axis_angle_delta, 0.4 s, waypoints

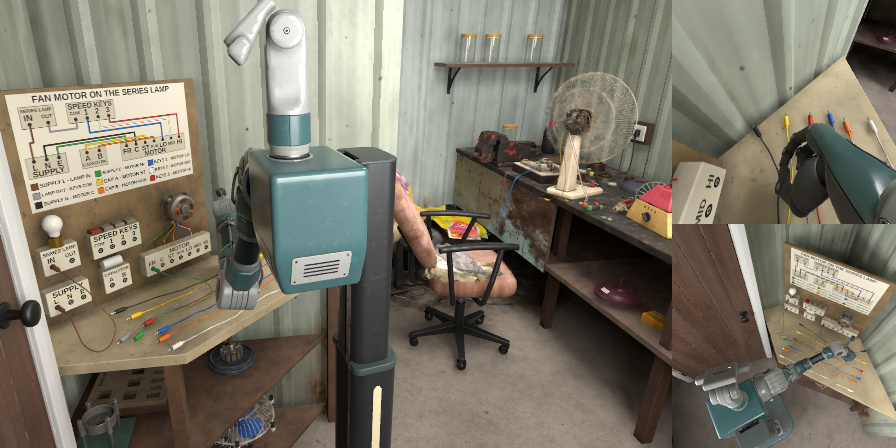R 87 -712 883, 40 -46 -79, -91 -29 -29, 0, tips 17 39 106, 21 50 107, 7 46 61, -10 44 55, -22 42 50. Base. Camera 248 788 1520, -31 -88 -35, -94 34 0

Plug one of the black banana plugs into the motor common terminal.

position: -3.8 -4.2 -1.8; rotation: 0.11 0.63 -0.77 13.7; gripper: 1.4; thumb: 0.0 -1.3 0.1; index: -0.3 1.8 0.1; middle: -0.1 -0.2 1.2; ring: 0.0 -0.3 0.8; little: 0.1 -0.3 0.8
base: 0.0 0.0 0.0
